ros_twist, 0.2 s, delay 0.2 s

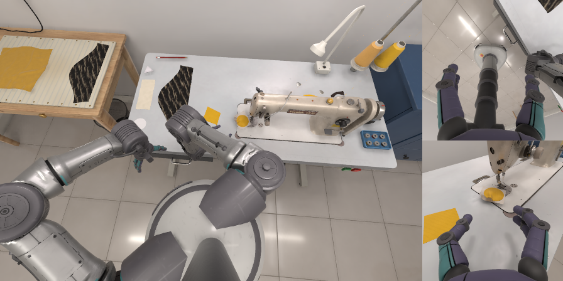R 253 -305 60, 2 -94 -35, -100 -4 4, 54, tips 0 -33 96, 8 32 97, -8 32 97. L 276 -8 241, 0 0 -100, 0 -100 0, 83, tips 0 50 96, 8 -49 97, -8 -49 97. Camera 24 -37 819, 28 -24 -93, -65 -76 0

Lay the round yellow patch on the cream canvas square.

right_twist: {linear: {x: 0.002, y: 0.001, z: -0.002}, angular: {x: 0.00, y: 0.00, z: 0.00}}
right_gripper: {position: 0.055}
right_thumb: {thumb_x: 0.000, thumb_y: 0.000, thumb_z: 0.000}
right_index: {index_x: 0.000, index_y: 0.000, index_z: 0.000}
right_middle: {middle_x: 0.000, middle_y: 0.000, middle_z: 0.000}
left_twist: {linear: {x: 0.000, y: 0.000, z: 0.000}, angular: {x: 0.00, y: 0.00, z: 0.00}}
left_gripper: {position: 0.083}
left_thumb: {thumb_x: 0.000, thumb_y: 0.000, thumb_z: 0.000}
left_index: {index_x: 0.000, index_y: 0.000, index_z: 0.000}
left_middle: {middle_x: 0.000, middle_y: 0.000, middle_z: 0.000}
